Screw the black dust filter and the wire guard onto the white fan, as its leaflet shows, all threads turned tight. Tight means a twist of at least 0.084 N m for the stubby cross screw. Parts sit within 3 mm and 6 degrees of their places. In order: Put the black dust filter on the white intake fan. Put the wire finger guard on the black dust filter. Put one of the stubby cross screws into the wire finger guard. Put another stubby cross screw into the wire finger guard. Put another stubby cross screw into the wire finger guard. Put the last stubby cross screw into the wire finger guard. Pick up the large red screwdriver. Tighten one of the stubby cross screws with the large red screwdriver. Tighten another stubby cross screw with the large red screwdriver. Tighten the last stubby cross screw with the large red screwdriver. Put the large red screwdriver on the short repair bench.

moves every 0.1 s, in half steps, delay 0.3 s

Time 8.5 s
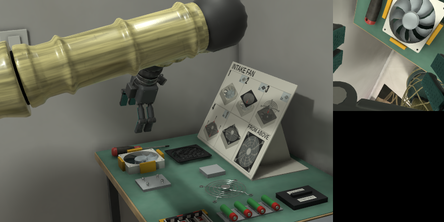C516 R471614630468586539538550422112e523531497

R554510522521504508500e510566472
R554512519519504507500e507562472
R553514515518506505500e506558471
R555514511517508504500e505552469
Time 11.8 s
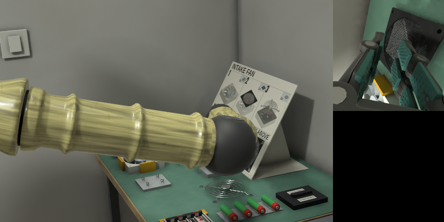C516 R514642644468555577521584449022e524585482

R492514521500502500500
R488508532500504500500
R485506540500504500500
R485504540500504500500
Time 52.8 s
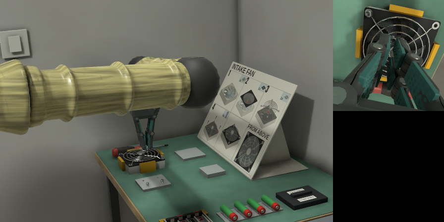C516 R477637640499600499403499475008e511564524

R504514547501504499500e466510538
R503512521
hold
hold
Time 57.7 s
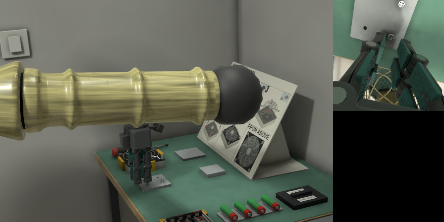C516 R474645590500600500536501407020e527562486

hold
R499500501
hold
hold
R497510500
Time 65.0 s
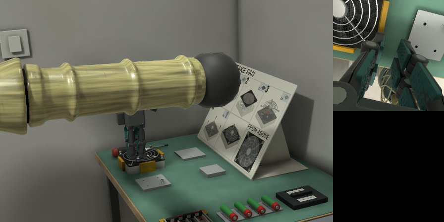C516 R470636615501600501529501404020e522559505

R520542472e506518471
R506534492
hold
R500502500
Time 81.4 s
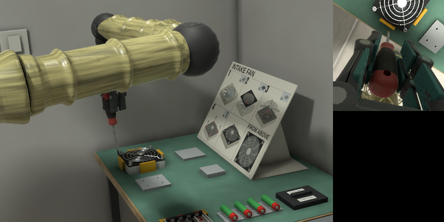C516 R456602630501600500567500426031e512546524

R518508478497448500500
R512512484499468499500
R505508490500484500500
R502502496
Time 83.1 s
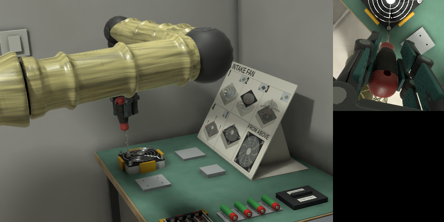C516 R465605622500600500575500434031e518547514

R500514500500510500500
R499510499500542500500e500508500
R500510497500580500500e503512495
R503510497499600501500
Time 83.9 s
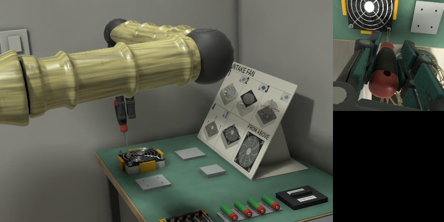C516 R465606621500600501506501400031e518547514

R499508496497602500500e500504500
R499508496497602500500e500500500
R496508496497602500500e500500500
R496508495497604500500e498504504
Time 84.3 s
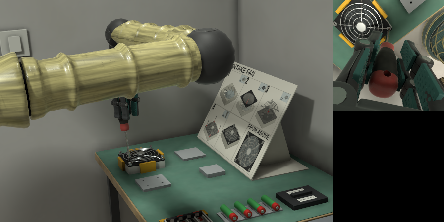C516 R465606621500600501435501424031e518548513

R497508497497604503500e500502500
R499508499496602504500e500500500
R496508498497602503500e498506504
R497508500497602503500e498504504
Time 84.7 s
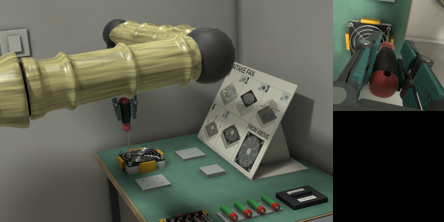C516 R465607620501600502400501491031e519547512

R496508501497602503500e498504504
R496508501497604503500e497500505
R493508501499602501500e497498505
R497508500500600503500e500504500
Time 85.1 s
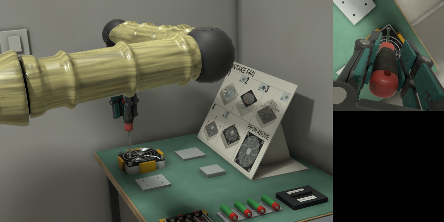C516 R464607620501600501422500562031e518547513

R497508500500602503500e500504500
R500508503498596504500e498506504
R498508504497560503500e498506504
R496508501499522501500
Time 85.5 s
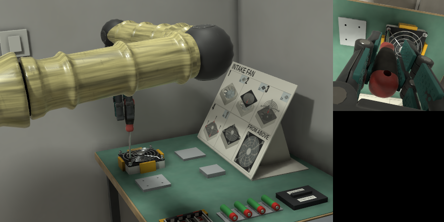C516 R463607620501600501487499599031e518546513

hold
R499508499500500503500
R500506500498496504500
R501498499498482504500
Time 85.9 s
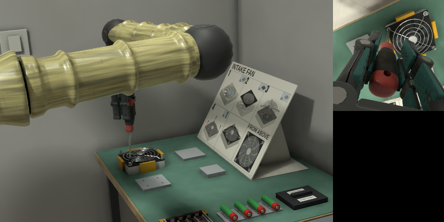C516 R463607621501600500533499595031e518546514

R497490500499464501500e500498500
R497490497500436500500e500500500
R500494497500412500500e500500500
R500498497500402500500e500504500
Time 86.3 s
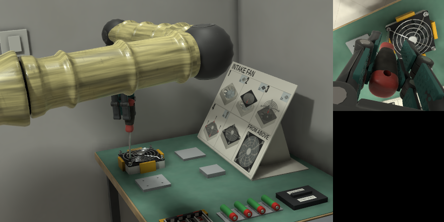C516 R464607621500600500528499596031e518545514

R502498499500400500500e500502500
R503500497500400500500e500502500
R504498499500400500500e500502500
R503500500500398500500e500504500
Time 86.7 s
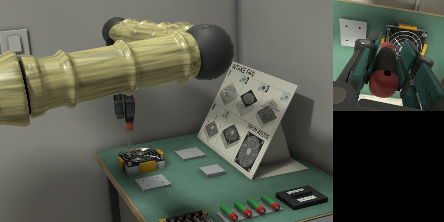C516 R464605620500600500470500595031e518546513

R501500499501400499500e500502500
R502500499502400499500e500502500
R501498499501398499500e500502500
R503500500500398500500e500502500
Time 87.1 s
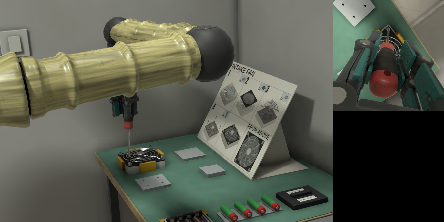C516 R464605620499600500412500548031e518546513

R504500502500400500500e498504504
R503500503500398500500e498504504
R499500501501398499500e500500500
R499500501501400499500e500502500
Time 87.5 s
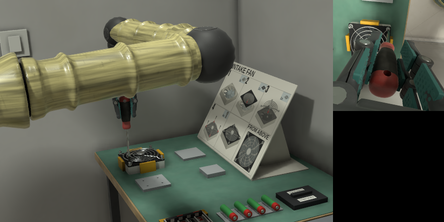C516 R465605620500600500403500475031e518547513

R501498501501400499500e500502500
R501498504500400500500e498504504
R500498506500400500500e497502505
R497498503501398499500e498500504
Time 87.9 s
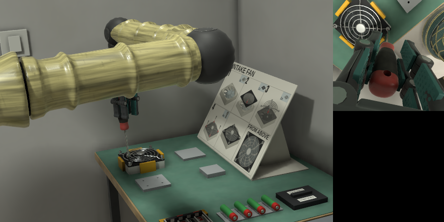C516 R465606620500600500439500421031e518548513

R497500500501398499500
R497496503501398499500e497498505
R496504501500398500500e498512504
R499500501500400500500e497506505
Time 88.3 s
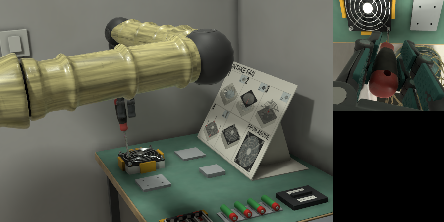C516 R465606621500600500519500402031e518549513

R500496503500404500500e498496504
R496504498500426500500
R498496504500458500500e500500500
R497510500500482500500
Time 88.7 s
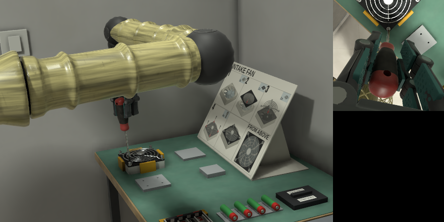C516 R465605622500600501581500442031e518548514

R500510500500498500500
R500508500500534500500
R499504499500574500500e500500500
R500504497500596500500e500504500
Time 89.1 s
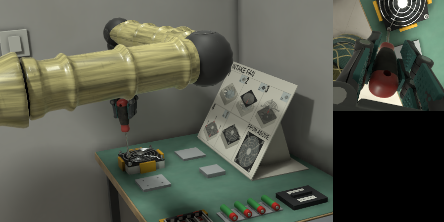C516 R464606622500600500597500476031e518549514

R503504500499604501500e500504500
R503504497500604503500e500502500
R500504497500604500500e503506495
R500504497500604500500
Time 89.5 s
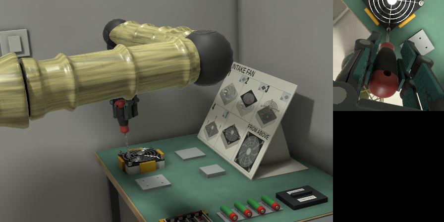C516 R464607622501600501577500436031e518549514

R501504499499604501500e500500500
R500504497498602501500e500506500
R502504496499602501500e503508495
R500504497498602501500e502504496
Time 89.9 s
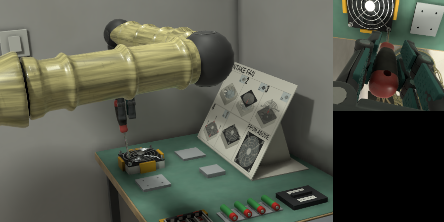C516 R465607621500600501511501401031e518548513

R499504496498602501500e500502500
R497504497497602500500e500500500
R497504497499604501500e500500500
R496504495498604501500e500500500
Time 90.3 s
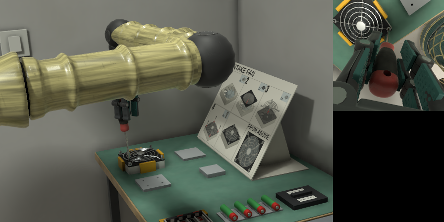C516 R465607621500600501439500420031e518549513

R496504496499602501500e500502500
R495504497499602501500e500500500
R497502500497602503500e498502504
R496502501497602503500e498504504
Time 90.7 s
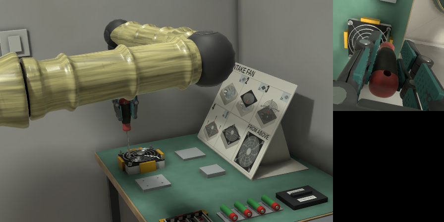C516 R465607620500600501401500485031e519549513

R494502500499602501500
R496502501499602501500e500500500
R497502500500602503500e500508500
R499502501500600503500e500506500
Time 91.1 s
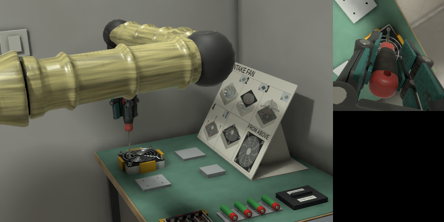C516 R464607620500600500418500557031e518549513

R499502501500600503500e500500500
R498502504499600501500e498502504
R498502504499576501500
R500502503498534501500
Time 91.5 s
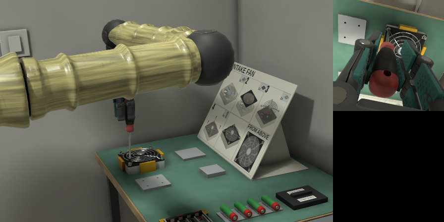C516 R464607620500600501481499598031e518548513

R497502500
hold
hold
R500498497501488501500
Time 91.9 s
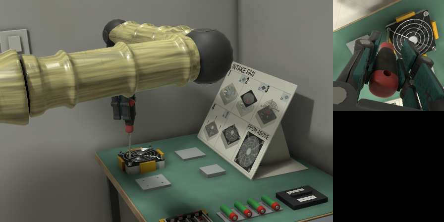C516 R464607621500600500533500594031e518548514

R499492496501472501500
R497488497500448500500e500498500
R496492498499420499500e500500500
R501498499500402500500e500502500
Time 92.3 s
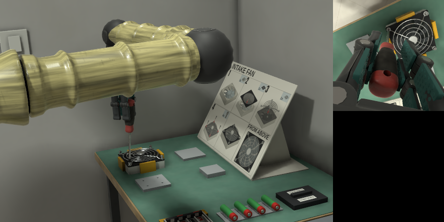C516 R464607621500600500530500595031e518548514

R503500497500398500500e500504500
R503498497500400500500e500502500
R502500499500402500500e500502500
R501498499501398499500e500500500
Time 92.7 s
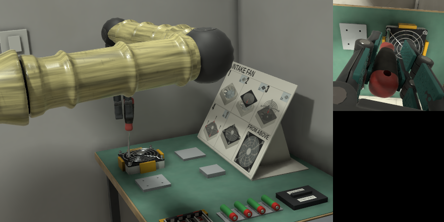C516 R463606620500600500477500597031e518547513

R503500497501398499500e500500500
R504500502500398500500
R504500502500400500500e500500500
R502498499502400499500e500508500
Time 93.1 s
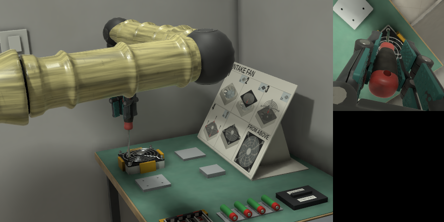C516 R464606620500600500417500555031e518548513

R501498499501398499500e500506500
R503498503500398500500e498500504
R501500504500400500500e497496505
R500500503501400499500e500498500
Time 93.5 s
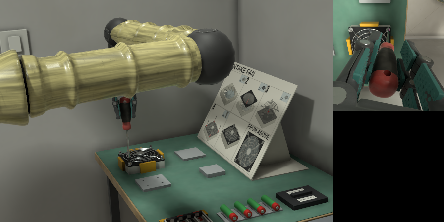C516 R465606620500600500401500483031e519548512

R499498501501400499500e500502500
R500498503500400500500e498502504
R498500504500400500500e498502504
R497500503501398499500e498502504
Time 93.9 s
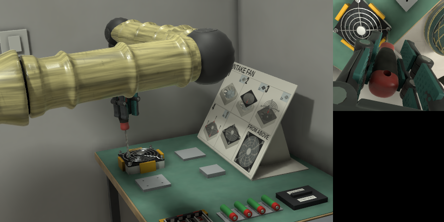C516 R465606621500600500441500420031e518548513

R497500503501398499500e500500503
R498498504500398500500e498498504
R497498503500398500500e497500505
R497500503500400500500e500502500
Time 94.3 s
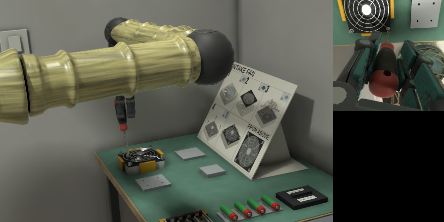C516 R465606621500600500502500400031e518548513

R499498501500400500500e500502500
R497498500500416500500
R497502500500448500500
R499504501500474500500e501504501
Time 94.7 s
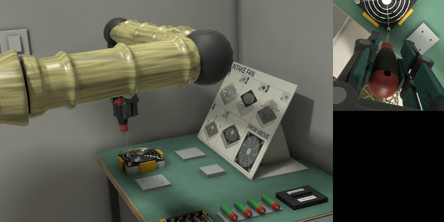C516 R464606622500600500571500430031e518549514

R500510500
R500512500500518500500
R501506499500558500500e501504499
R501504499500590500500e501506499
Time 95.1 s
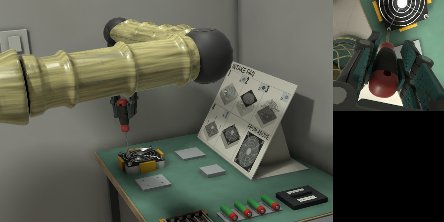C516 R464606622500600500597500475031e518548514

R501504499500602500500e501504499
R500504497500604500500e501502499
R502504496500604500500e502502496
R503504497499604501500e500504500
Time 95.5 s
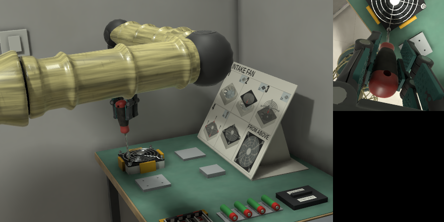C516 R464607622500600500582500442031e518549514

R501504499499604501500e500504500
R502504496499604501500e500502500
R499504496500604500500e502500499
R500504497499602501500e500502500
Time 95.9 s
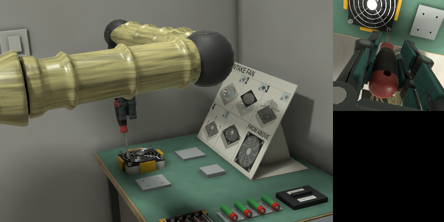C516 R465607621500600501519501402031e518549513

R499504496499604501500e500502500
R499504496499604501500e500502500
R499504496499604501500e500502500
R497504497499602501500e500502500
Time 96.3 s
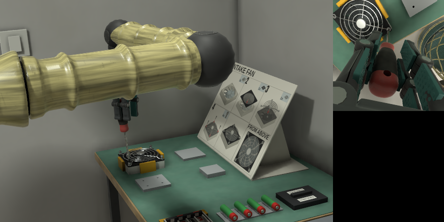C516 R465607621500600501446501416031e518549513

R497502497499604501500e500502500
R496502498499604501500e500502503
R496502498499604501500e500504506
R496502498499604501500e498504504
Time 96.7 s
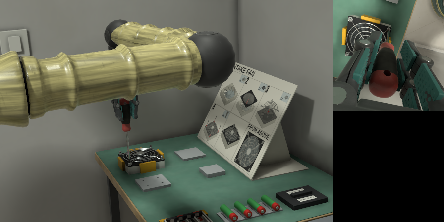C516 R465607620500600501403500476031e519549512

R496502501498602501500e500502506
R496502501499602501500e497502505
R496502501499604501500e498502504
R499502501500602503500e500504500
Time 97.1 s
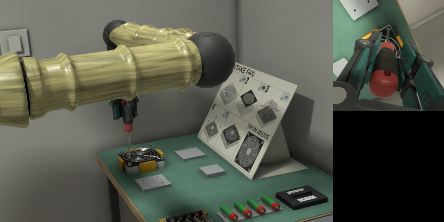C516 R464607620500600501414500551031e518550513

R499502501500602503500
R498502504499600501500
R498502504499588501500
R497502500500552500500
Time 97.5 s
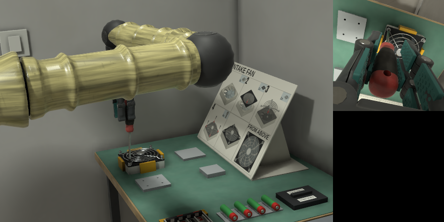C516 R464607620501600501473500596031e518550513

hold
hold
hold
R499496501499482501500e501534501
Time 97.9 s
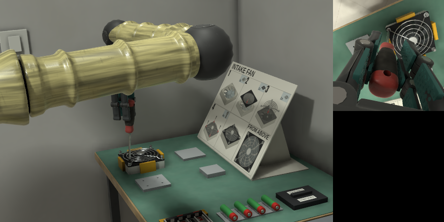C516 R463607621500600500532500595031e518546514

R497490500499462501500
R497490497500434500500e502508499
R499494498500412500500e503500495
R500498497500400500500e502504496
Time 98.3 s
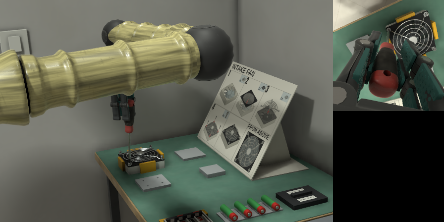C516 R463607621500600500529500596031e518548514

R503500497500398500500e501500499
R504500499500400500500e501498499
R502498496501400499500e501498499
R502498496502400499500e502498499
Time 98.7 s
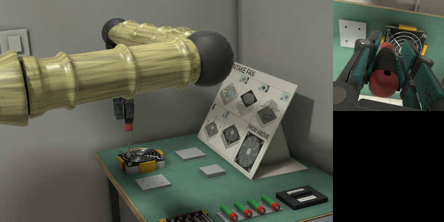C516 R463606620500600500479500598031e518549513

R504498502500398500500e500500500
R504500502500398500500e500500500
R502500499502400499500e500500500
R503498500501400499500e500500500
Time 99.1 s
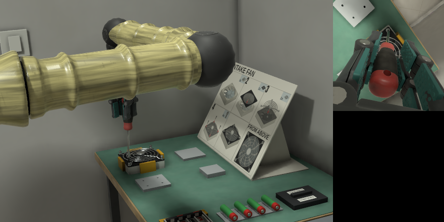C516 R464606620500600500413500549031e519549513

R503498503500398500500e500500503
R503500503500398500500e498498504
R501500501501398499500e500498503
R500498503501398499500e500500503
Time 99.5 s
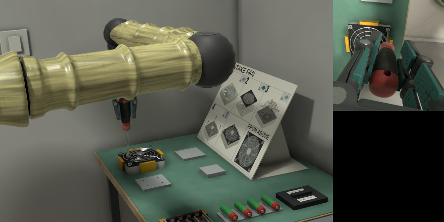C516 R465606620500600500403500475031e519549512

R499498501501400499500e498500504
R500500506500400500500e498500504
R500500506500400500500e498500504
R498500504500400500500e498500504
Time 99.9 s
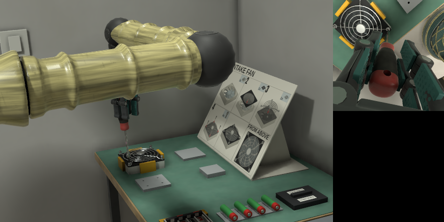C516 R465606620500600500447500415031e518549513

R497498500501400499500e501500501
R496498501501398499500e500500500
R497500503500398500500e498500504
R497500503500400500500e498500504
